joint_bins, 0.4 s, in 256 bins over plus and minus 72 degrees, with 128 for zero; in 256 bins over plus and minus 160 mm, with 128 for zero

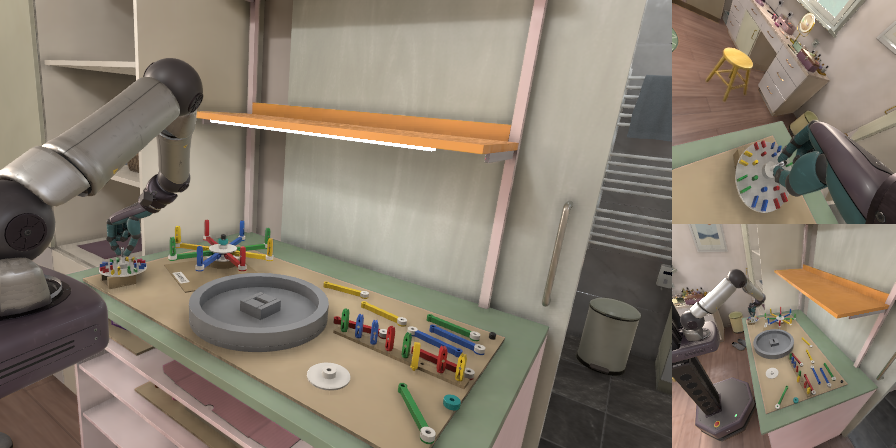R joints -2 56 36 83 15 52 -105, 459 325 86, -4 6 -100, -50 86 7, 0, tips 16 37 123, 16 57 124, 6 44 72, -10 41 64, -21 39 58. Torso joints 726. Base. Camera -212 -633 483, 86 45 -26, 48 -87 8

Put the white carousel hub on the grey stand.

128 128 128 128 128 128 128 15 128 125 129 127 132 129 128 128 130 128 128 129 128 128 129 128 128 128 128
